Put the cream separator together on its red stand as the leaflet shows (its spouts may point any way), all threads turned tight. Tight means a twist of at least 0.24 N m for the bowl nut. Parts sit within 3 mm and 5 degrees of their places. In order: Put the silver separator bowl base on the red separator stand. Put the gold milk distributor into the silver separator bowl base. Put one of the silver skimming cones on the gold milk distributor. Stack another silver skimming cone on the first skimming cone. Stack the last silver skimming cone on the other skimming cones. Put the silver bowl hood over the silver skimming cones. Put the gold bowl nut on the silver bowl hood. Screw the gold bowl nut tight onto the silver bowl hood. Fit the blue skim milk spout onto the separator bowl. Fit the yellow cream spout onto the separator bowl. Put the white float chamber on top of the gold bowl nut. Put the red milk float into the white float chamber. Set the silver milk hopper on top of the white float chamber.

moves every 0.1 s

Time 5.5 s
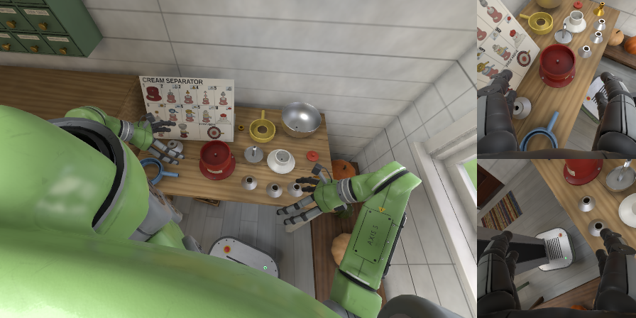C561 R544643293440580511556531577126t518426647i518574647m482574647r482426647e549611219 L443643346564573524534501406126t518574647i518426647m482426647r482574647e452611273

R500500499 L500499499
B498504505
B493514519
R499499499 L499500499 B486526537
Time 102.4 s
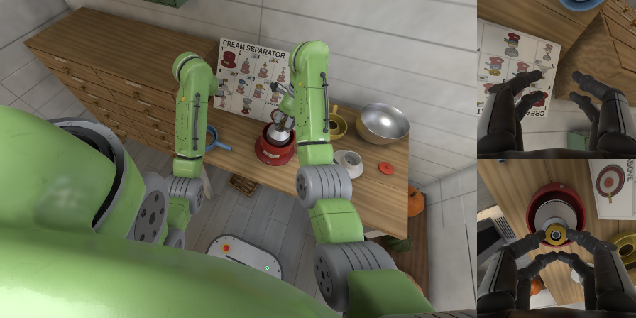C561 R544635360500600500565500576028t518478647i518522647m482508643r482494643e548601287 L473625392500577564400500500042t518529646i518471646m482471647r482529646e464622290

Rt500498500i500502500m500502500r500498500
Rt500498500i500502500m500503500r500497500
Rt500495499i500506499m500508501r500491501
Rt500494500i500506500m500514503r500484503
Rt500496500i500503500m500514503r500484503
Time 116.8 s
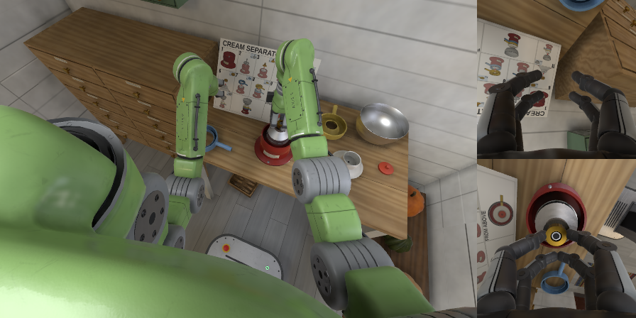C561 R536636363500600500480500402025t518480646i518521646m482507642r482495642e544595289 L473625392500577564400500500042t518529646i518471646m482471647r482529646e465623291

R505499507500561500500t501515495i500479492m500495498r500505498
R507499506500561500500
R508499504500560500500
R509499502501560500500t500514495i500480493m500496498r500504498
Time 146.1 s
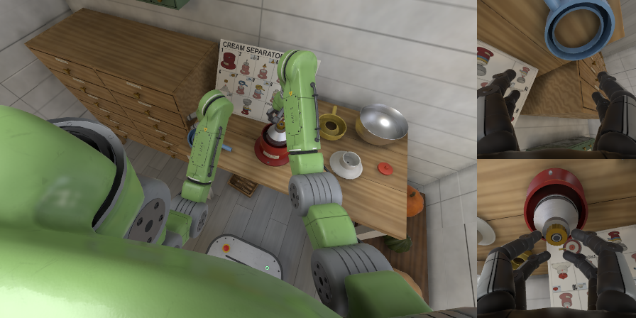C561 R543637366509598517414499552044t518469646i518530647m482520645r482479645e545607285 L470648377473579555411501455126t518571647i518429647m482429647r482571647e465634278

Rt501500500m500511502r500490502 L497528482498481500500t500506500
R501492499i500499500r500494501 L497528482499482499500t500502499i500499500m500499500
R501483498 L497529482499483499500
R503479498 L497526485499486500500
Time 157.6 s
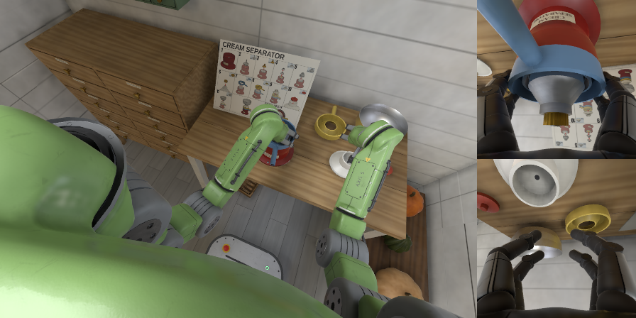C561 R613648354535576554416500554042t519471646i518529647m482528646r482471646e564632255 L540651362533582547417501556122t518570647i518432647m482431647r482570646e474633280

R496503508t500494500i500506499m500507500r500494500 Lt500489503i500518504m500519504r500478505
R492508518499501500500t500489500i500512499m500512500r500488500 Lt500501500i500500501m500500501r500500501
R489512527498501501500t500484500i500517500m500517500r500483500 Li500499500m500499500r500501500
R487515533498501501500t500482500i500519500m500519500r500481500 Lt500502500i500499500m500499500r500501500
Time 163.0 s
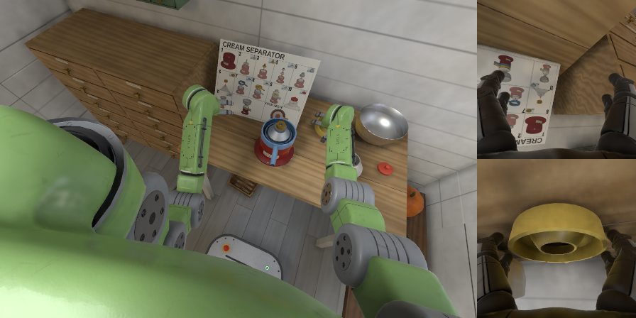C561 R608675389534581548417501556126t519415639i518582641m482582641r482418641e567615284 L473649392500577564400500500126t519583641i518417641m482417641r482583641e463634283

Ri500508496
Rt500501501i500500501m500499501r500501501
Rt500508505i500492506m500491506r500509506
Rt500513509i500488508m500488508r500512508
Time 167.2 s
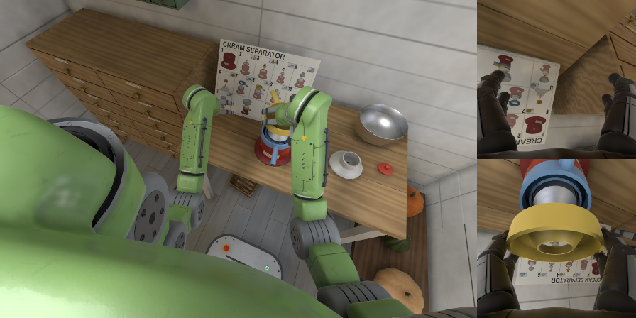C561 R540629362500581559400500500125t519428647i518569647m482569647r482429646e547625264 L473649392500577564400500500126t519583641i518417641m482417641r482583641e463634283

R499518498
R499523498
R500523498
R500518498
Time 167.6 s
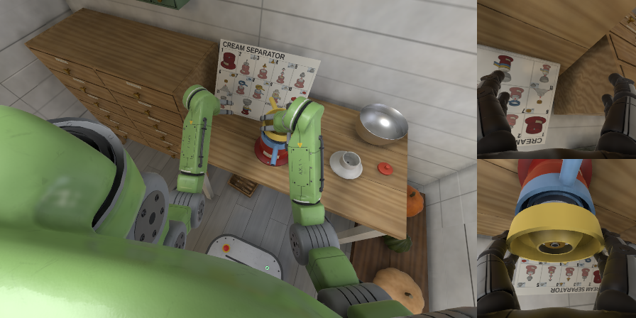C561 R540638362501581558400501500125t519428647i518569647m482569647r482429646e547628260 L473649392500577564400500500126t519583641i518417641m482417641r482583641e463634283

R501513498
R500511499
R500508499i501462504m501463503r501545504
R500504499i501462504m501463504r501545504
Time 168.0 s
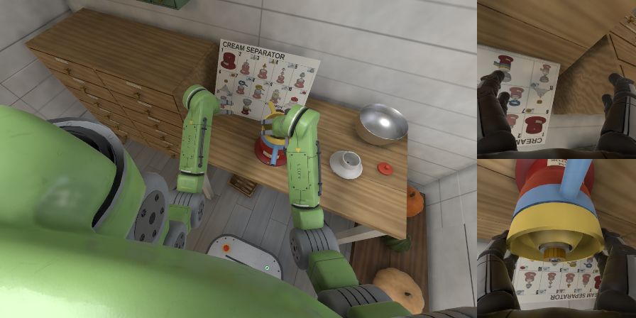C561 R540643362501581558400501500125t519428647i518569647m482569647r482429646e547630258 L473649392500577564400500500126t519583641i518417641m482417641r482583641e463634283

Ri501462504m501463504r501545504
Ri501462504m501464504r501545504
Ri501462504m501464504r501545504
Rt499511503i501481504m501482504r501523505
Rt500499500i500500501m500500501r500500501
Ri500501500m500501500r500499500
Rt500498500i500501500m500501500r500499500
Rt500498500i500501500m500501500r500499500
Rt500498500i500502500m500502500r500498500
Rt500492496i500509496m500509496r500492496
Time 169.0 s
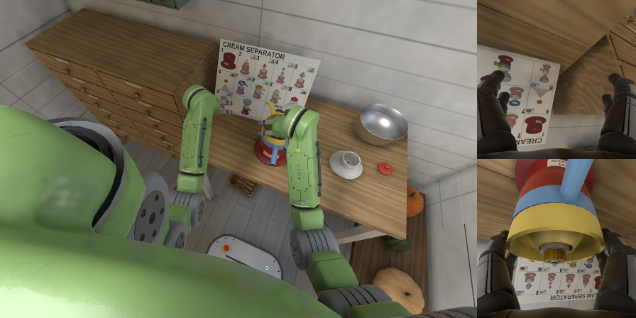C561 R540643362501581558400501500126t519424646i518573647m482573647r482425646e547630258 L473649392500577564400500500126t519583641i518417641m482417641r482583641e463634283

Rt499489493i500510495m500510495r500491495
Rt499492495r500493496
Rt500498498i500505497
hold
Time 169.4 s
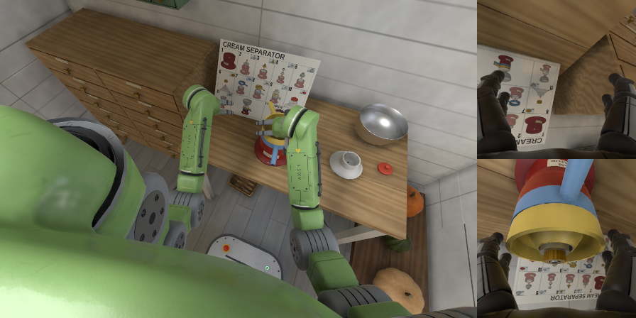C561 R540644362501581558400501500126t519416641i518583642m482583642r482417641e547630258 L473649392500577564400500500126t519583641i518417641m482417641r482583641e463634283

hold
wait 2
R501495497
R501487494
R500479492
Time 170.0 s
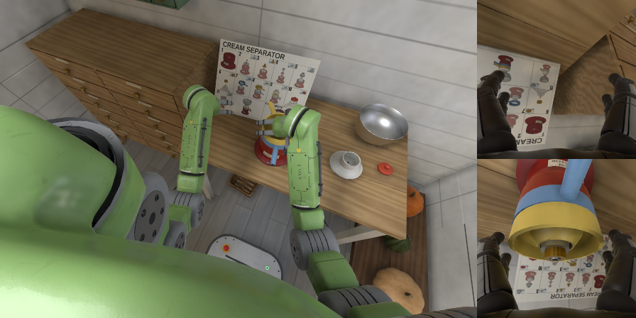C561 R540641361501581558400501500126t519417641i518583641m482583642r482417641e547629258 L473649392500577564400500500126t519583641i518417641m482417641r482583641e463634283

R500474490
R500473487
R500472485
R500473486
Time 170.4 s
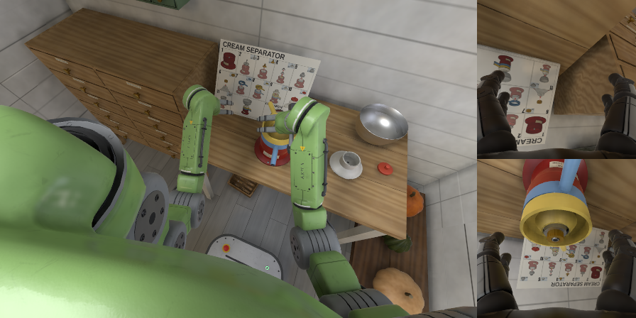C561 R540630356501581559400501500126t519417641i518583641m482583642r482417641e547627259 L473649392500577564400500500126t519583641i518417641m482417641r482583641e463634283

R500478488
R500486492
hold
hold
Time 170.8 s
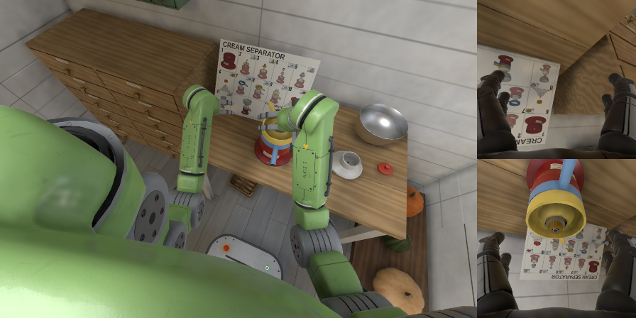C561 R540624353501581558400501500126t519417641i518583641m482583642r482417641e547625260 L473649392500577564400500500126t519583641i518417641m482417641r482583641e463634283

hold
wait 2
R501499498
hold
hold
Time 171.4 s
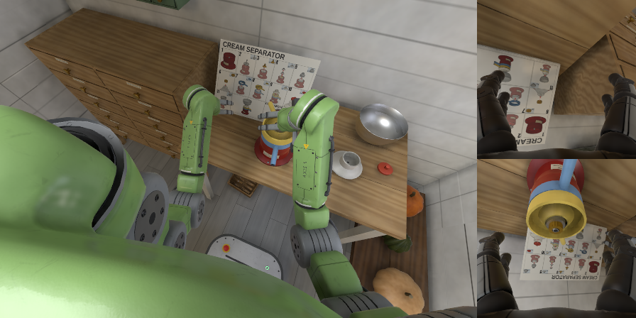C561 R540624353501581558400501500126t519417641i518583641m482583642r482417641e547625260 L473649392500577564400500500126t519583641i518417641m482417641r482583641e463634283

hold
R511502496500501500500t500506504i500493504m500494504r500507504
R523505493500503500500t500512505i500487505m500488505r500512505
R536506491501506500500t500512505i500487505m500487505r500513505
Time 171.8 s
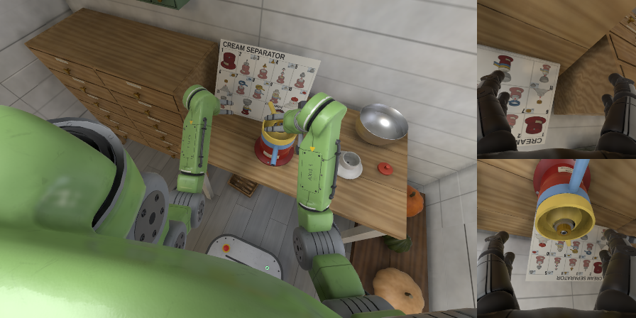C561 R546626352502581558400501503126t519425645i518575645m482576645r482424645e548626258 L473649392500577564400500500126t519583641i518417641m482417641r482583641e464634283

R543506489501508500500t500509502i500489502m500487502r500511502
R548504488500510500500i500490501m500489501r500510501
R551503488500511500500t500502500i500488500m500488500r500512500
R552503488501512500500t500503500i500488500m500489500r500512500
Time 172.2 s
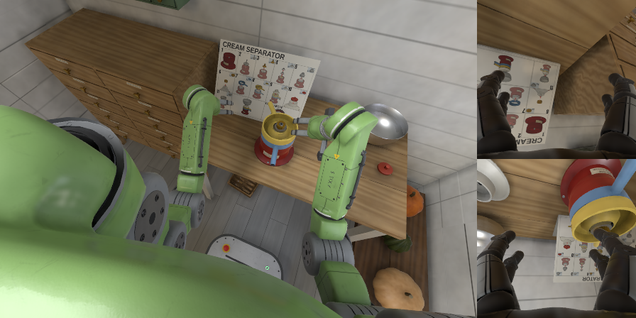C561 R567627347510581558402500517114t519431646i518561647m482561647r482438647e554628254 L473649392500577564400500500126t519583641i518417641m482417641r482583641e463634283

R551506488501513499500t500507500i500489500m500489500r500512500
R550511488500513499500t500511500i500495500m500496500r500505500
R548516488500513499500t500511500i500496500m500496500r500504500
R546521489500513500500t500510500
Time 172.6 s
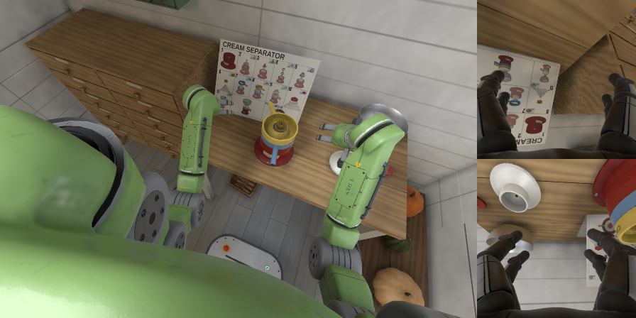C561 R588633343521580556406500535095t519443647i518554647m482554647r482446647e558630250 L473649392500577564400500500126t519583641i518417641m482417641r482583641e463634283

R543526490501513500500t500502501i500490500m500490500r500510500
R540531491501512499500t500499500i500499500m500499500r500501500
R537534492501511499500t500502500
R531533493500510499500
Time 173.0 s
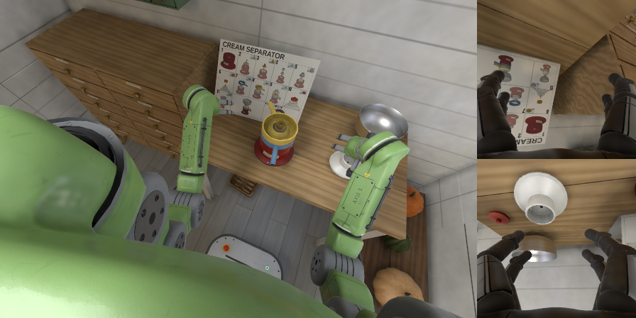C561 R605646339530580552413500550089t519446647i518551647m482551647r482449647e560634246 L473649392500577564400500500126t519583641i518417641m482417641r482583641e463634283

R525530494500508499500
R519525496501505499500
R513520498501504500500
R506511499
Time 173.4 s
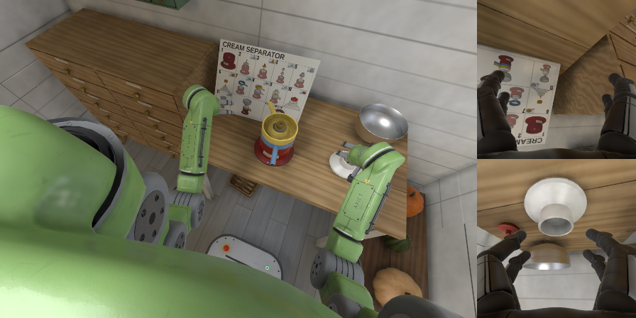C561 R612656338534580550417500556088t519448647i518552647m482552647r482448647e560636243 L473649392500577564400500500126t519583641i518417641m482417641r482583641e463634283

hold
hold
R500499499
R501500500
R503506504
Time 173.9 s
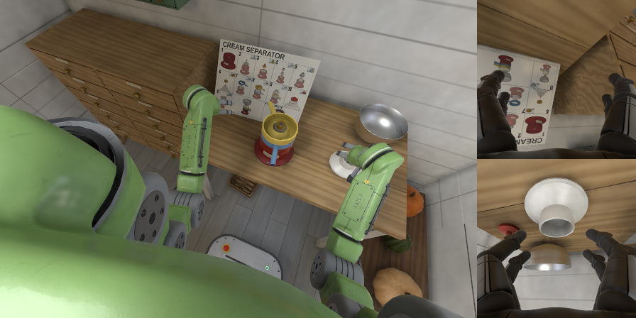C561 R612657338534580550417500556088t519448647i518552647m482552647r482448647e560636243 L473649392500577564400500500126t519583641i518417641m482417641r482583641e463634284

R505513507
R507516509500500499500
R507516510
R506514509
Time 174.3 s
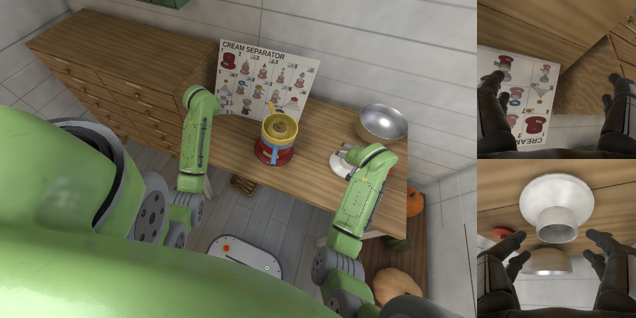C561 R615663342534580550417501556088t519448647i518552647m482552647r482448647e561637245 L473649392500577564400500500126t519583641i518417641m482417641r482583641e463634283

R505512507
R503506503
R501502500
hold
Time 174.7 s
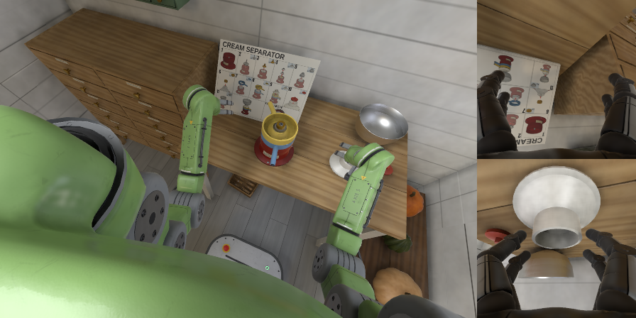C561 R616666344534580550417501556088t519448647i518552647m482552647r482448647e562636246 L473649392500577564400500500126t519583641i518417641m482417641r482583641e463634283

hold
R499499499t500503500i500497500m500498500r500503500
R498499499t500508500i500492500m500492500r500509500
Rt500512500i500488500m500489500r500512500
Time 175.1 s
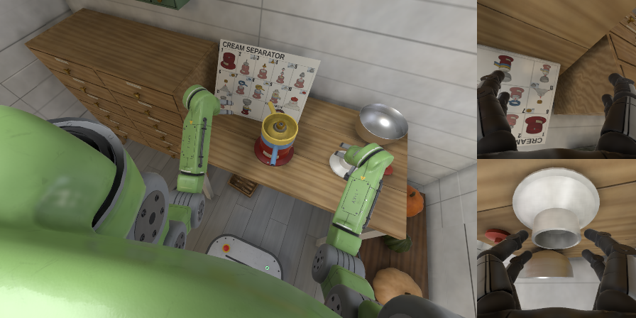C561 R616666344535580550417501556079t519453647i518548647m482548647r482453646e562637246 L473649392500577564400500500126t519583641i518417641m482417641r482583641e463634283

Ri500488500m500488500r500512500
Rt500506500i500488500m500488500r500511500
Rt500499500i500495500m500495500r500505500
Rt500492500i500501500m500495500r500505500
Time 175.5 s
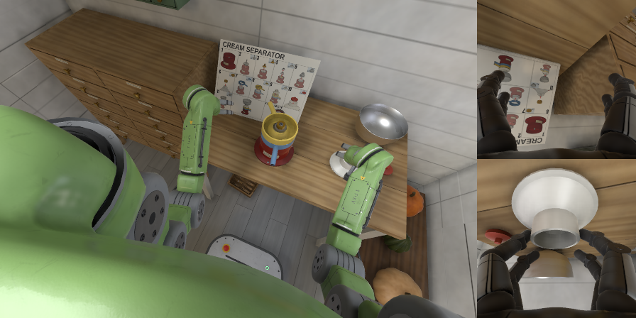C561 R616666344535580550417501556066t519457647i518540647m482537647r482464647e562637246 L473649392500577564400500500126t519583641i518417641m482417641r482583641e463634283

Rt500505499i500493499m500494499r500506499
Rt500516498i500479496m500481496r500519496
R500498500t500527495i500467491m500470491r500530491
R498488500500499500500t500526495i500465490m500472491r500528491
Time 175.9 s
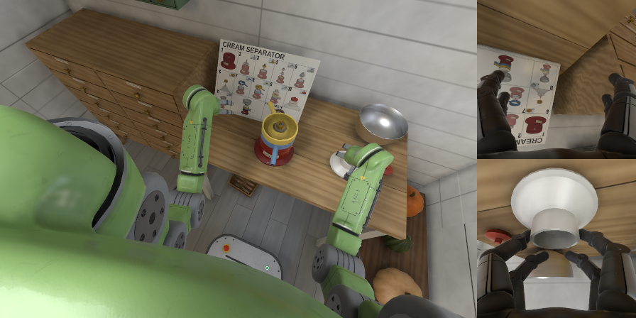C561 R616666344534580550417501556063t519459646i518538646m482515642r482485641e562637246 L473649392500577564400500500126t519583641i518417641m482417641r482583641e463634283

R496475500500498500500t500529493i500461488m500479492r500521492
R488463502500496500500t500525495i500467491m500495499r500505499
R479457505500494500500t500519497i500474495m500507504r500493504
R471455508500492500500t500515498i500480497m500512505r500488505
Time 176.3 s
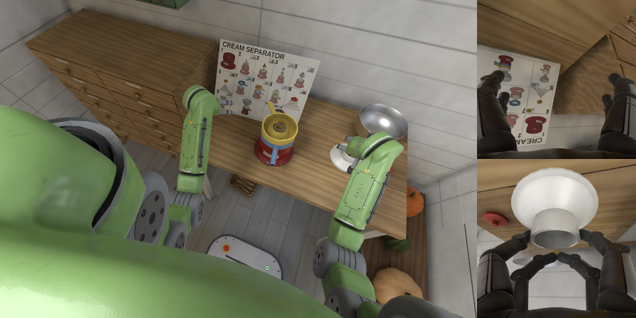C561 R610651346531580552414501551063t519459646i518538646m482509641r482491640e562634249 L473649392500577564400500500126t519583641i518417641m482417641r482583641e463634283

R467455509500491500500t500512499i500484498m500514505r500486505
R463457510500489500500t500509500i500487499m500513504r500487504
R460459510499488501500t500507500i500489499m500510503r500490503
R458462511499488501500t499509499i500486498m500504501r500496501
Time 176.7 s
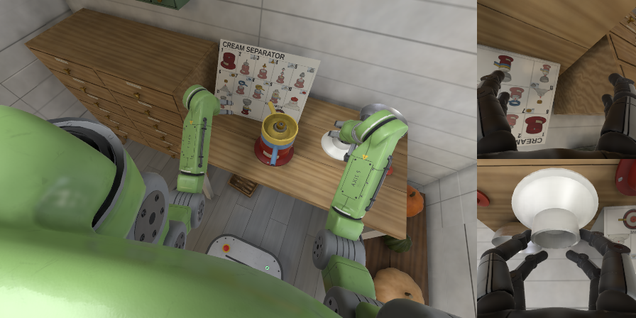C561 R594634350523580556407501537064t519459647i518539647m482524646r482477645e561630255 L473649392500577564400500500126t519583641i518417641m482417641r482583641e463634283

R456465512500488501500t499513498i500479496m500495498r500505498
R454468512500488500500t500519496i500471493m500486495r500514495
R453472512500488500500t500520496i500469492m500486495r500514495
R451476513500488500500t500519497i500472494m500492498r500508498
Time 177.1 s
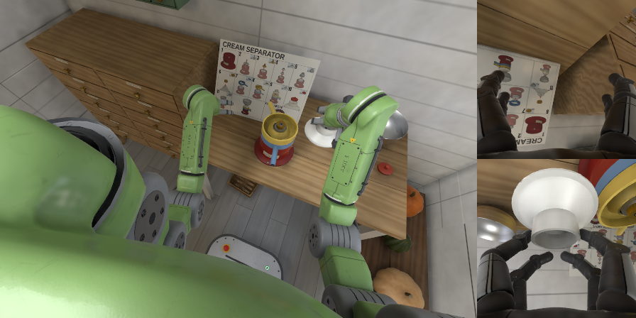C561 R575622356513580559402501521062t518460647i518539647m482512641r482488641e558624262 L473649392500577564400500500126t519583641i518417641m482417641r482583641e463634283

R449482513500488501500t500515498i500477495m500502501r500498501
R447487513500489501500t500512499i500482497m500509503r500491503
R448493513500490501500t500509499i500485498m500512503r500488504
R454497512500492501500t500508499i500488498m500511503r500489503
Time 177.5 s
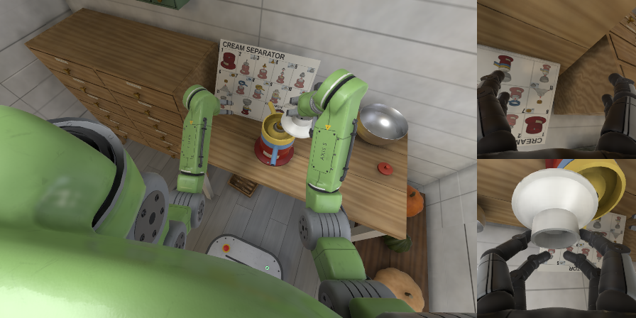C561 R553617362504580560400500506063t518459647i518539647m482520644r482480644e551620268 L473649392500577564400500500126t519583641i518417641m482417641r482583641e463634283

R461501510501494500500i500487498
R470505507501495500500t500512499i500481497m500499500r500502500
R478506504500496501500t500517498i500474495m500489497r500510497
R489504501500498501500t500521496i500468492m500483494r500517494
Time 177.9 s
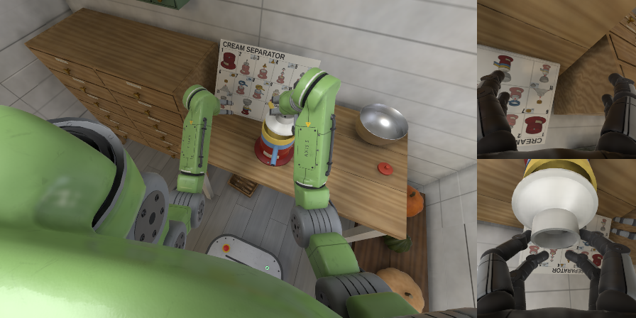C561 R541620365500580560400500500063t518460647i518538647m482518644r482482644e547620270 L473649392500577564400500500126t519583641i518417641m482417641r482583641e463634283

Ri500469492m500487495r500512495
Rt500518497i500475494m500497499r500503499
Rt500513498i500480496m500508503r500492503
R500499499t500510499i500484498m500513505r500488505
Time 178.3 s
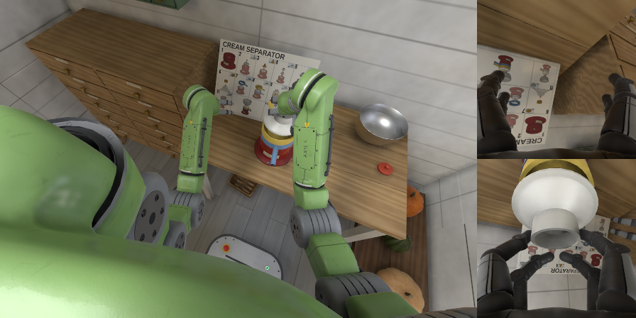C561 R541620365500580560400500500063t518460647i518539647m482514642r482486642e546620270 L473649392500577564400500500126t519583641i518417641m482417641r482583641e463634283

R500499499t500508499i500487498m500513504r500487504
R500502498501500500500t500507500i500490499m500511503r500489503
R500507498t500509499i500486498m500503500r500496500
R499511498501500500500t500514498i499479496m500495498r500505498
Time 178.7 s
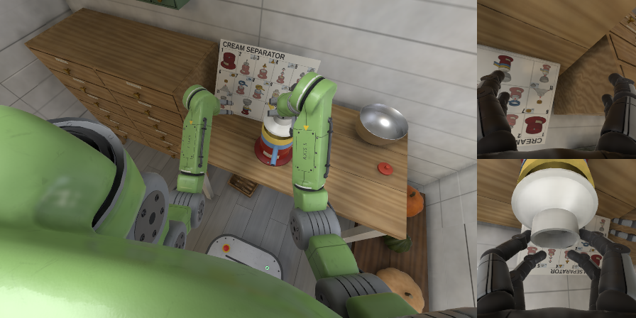C561 R540622365500580561400500500064t518459647i518539647m482525645r482475645e546621269 L473649392500577564400500500126t519583641i518417641m482417641r482583641e463634283

R500512498t500520496i499471493m500485495r500515495
R500512498t500525495i499465490m500480493r500520493
R501512498t500523495i499467491m500487495r500513495
R500508498t500518497i499473494m500499500r500501500
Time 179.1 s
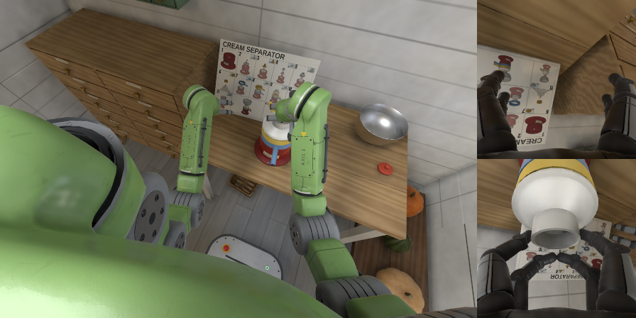C561 R540627365500579561400500500062t518460647i518538647m482507639r482493639e547624266 L473649392500577564400500500126t519583641i518417641m482417641r482583641e463634283

R500503498t500514498i499479496m500510504r500490504
Rt500511499i499483497m500514505r500486505
R501500499t500509499i499486498m500513504r500487504
Rt500507500i499488499m500511503r500489503
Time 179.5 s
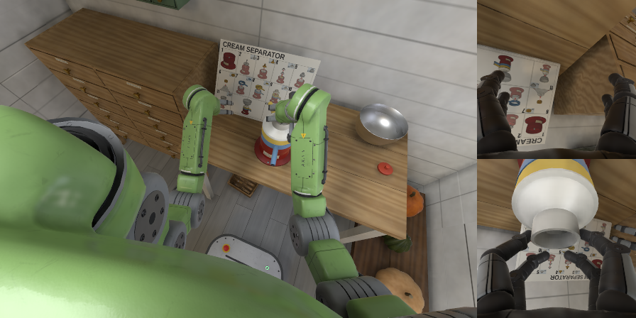C561 R540628365500579561400500500063t518459647i518539647m482521644r482479644e547624266 L473649392500577564400500500126t519583641i518417641m482417641r482583641e463634283

Rt500504500i500494500m500501501r500499501
Rt500501500i500499500m500493498r500507498
Rt500499500i500501500m500493498r500507498
Rt500499500i500501500m500496498r500504498
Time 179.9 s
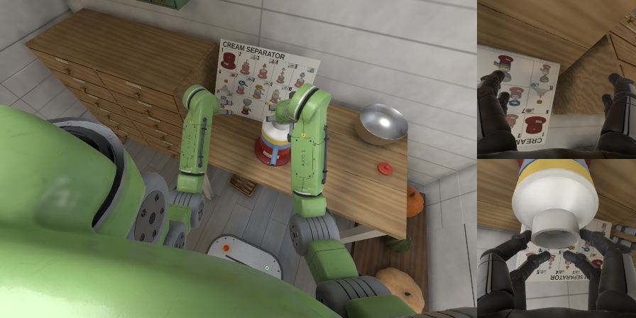C561 R540628365500579561400500500067t518458647i518541647m482517643r482483643e547624266 L473649392500577564400500500126t519583641i518417641m482417641r482583641e463634283

Rt500498500i500501500m500501500r500499500
Rt500497500i500502500m500503500r500497500
Rt500492500i500509500m500515502r500485502
Rt500487500i500513500m500528503r500472503
Rt500491500i500510500m500528503r500472503
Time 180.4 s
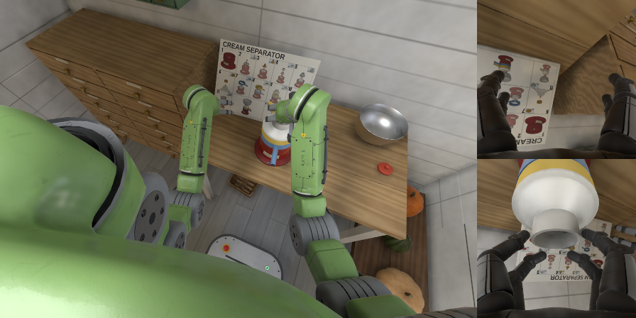C561 R540628365500579561400500500082t518450647i518548647m482529645r482471645e547624266 L473649392500577564400500500126t519583641i518417641m482417641r482583641e463634283

Rt500497499i500504499
Rt500502500i500498500r500490500
Rt500504500m500504500
R500495497i500498500
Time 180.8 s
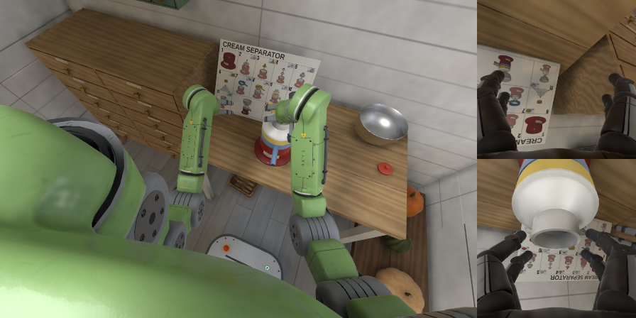C561 R540628365500579561400500500087t518448647i518551647m482548647r482451647e547624266 L473649392500577564400500500126t519583641i518417641m482417641r482583641e463634283

R500486494
R500479491
R500475489
R500473487
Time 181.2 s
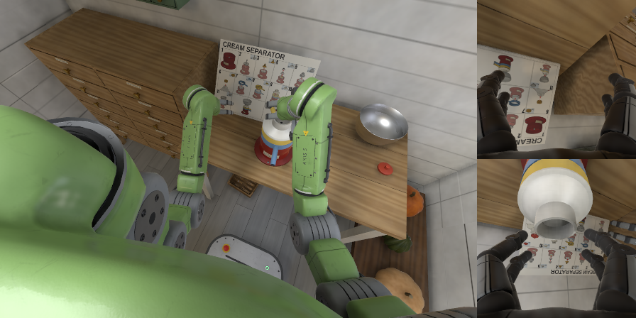C561 R540621362500579561400500500084t518450647i518550647m482549647r482450647e546622267 L473649392500577564400500500126t519583641i518417641m482417641r482583641e463634283

R501471485
R501474485
R500478487
R500486491
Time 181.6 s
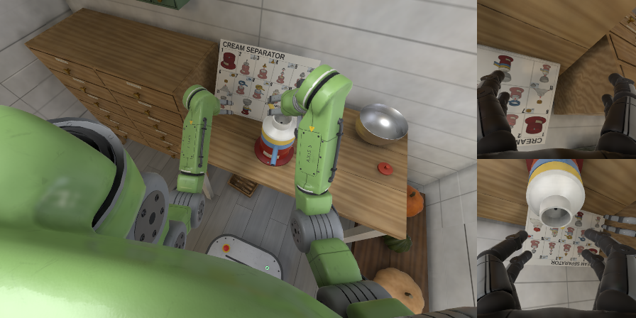C561 R540610357500579561400500500084t518450647i518550647m482549647r482450647e546618267 L473649392500577564400500500126t519583641i518417641m482417641r482583641e463634283

hold
hold
hold
R500499499
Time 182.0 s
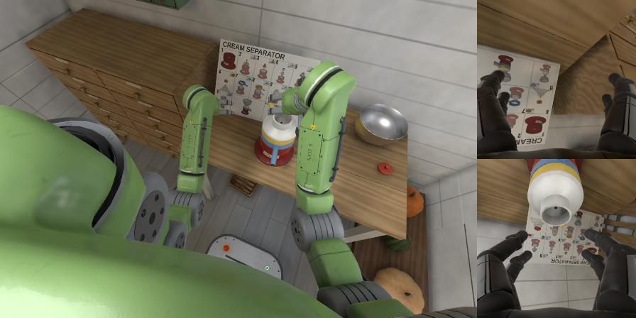C561 R540609356500579561400500500084t518450647i518550647m482549647r482450647e546617268 L473649392500577564400500500126t519583641i518417641m482417641r482583641e463634283

R506501498500501500500t500506500i500495500m500495500r500506500
R517506495500502500500t500511500i500489500m500490500r500511500
R530513493499504500500t500511500i500488500m500489500r500512500
R541517491499506501500t500508500i500488500m500489500r500512500
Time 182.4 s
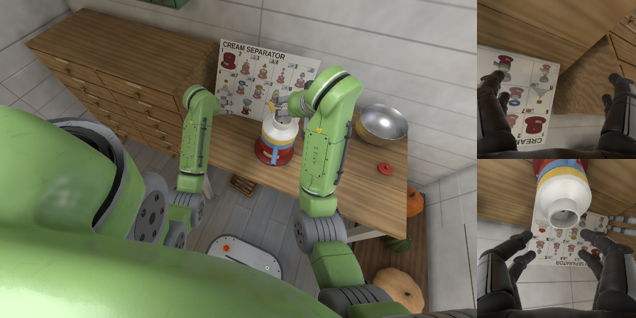C561 R547611355502580560400500503066t518459647i518541647m482542647r482459647e549619266 L473649392500577564400500500126t519583641i518417641m482417641r482583641e464634283

R547520490499508501500t500506500i500488500m500488500r500512500
R549521489499509500500t500510500i500488500m500488500r500512500
R550521489498510500500t500512500i500488500m500488500r500512500
R551522489498511501500t500512500i500495500m500494500r500505500
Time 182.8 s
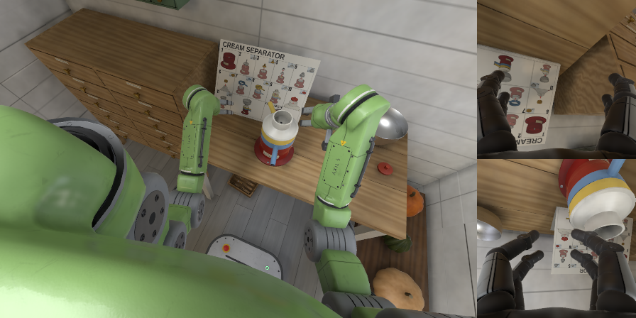C561 R567620351508581558401499515043t518469647i518528647m482529647r482472647e555624260 L473649392500577564400500500126t519583641i518417641m482417641r482583641e463634283

R551521490498512501500t500506500i500495500m500494500r500505500
R551522490498512500500t500503499i500495499m500495499r500504499
R550522490498512500500t500509497i500485496m500485496r500515496
R550522489498513500500t500501500i500499500m500499500r500501500
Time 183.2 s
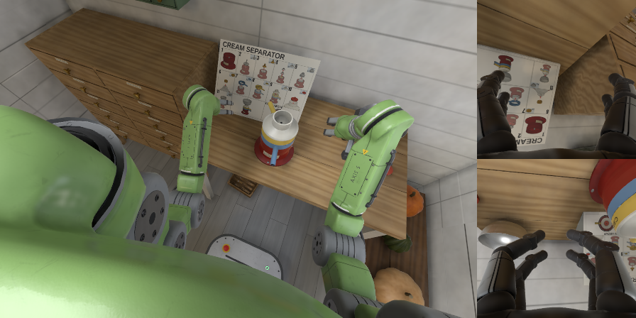C561 R588630347516583554405498531027t518477646i518521646m482521646r482479646e561627257 L473649392500577564400500500126t519583641i518417641m482417641r482583641e463634283

R549521489498513500500
R549522490498513501500
R550522490498512501500
R550522490498512500500m500501500
